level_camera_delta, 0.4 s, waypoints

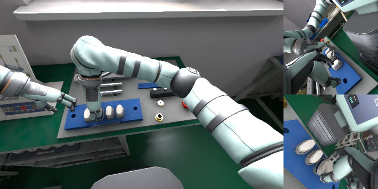R -151 377 191, -23 96 14, 12 17 -98, 40, tips 13 9 105, 20 62 105, 5 62 105. L -249 342 174, 0 100 0, -99 0 -17, 41, tips 13 -12 105, 20 -67 106, 5 -66 106. Base. Head -9 41. Camera 456, 3 82 57, 100 -4 0

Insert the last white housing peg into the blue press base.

R500503497502504495485t501514498i499493499m500493498 L500500500500500500501t500500500i500500500m500500500 B500500500
